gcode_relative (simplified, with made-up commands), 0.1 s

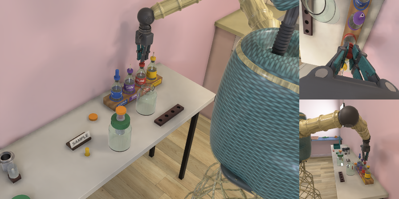R 715 -315 224, 0 0 -100, 98 -20 0, 13. Base. Camera -39 1032 1197, 35 -69 -63, -85 -51 8

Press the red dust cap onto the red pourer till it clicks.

G91 G1 X-0.2 Y0.3 Z-7.6 A0.0 B0.0 C0.0 S0.0
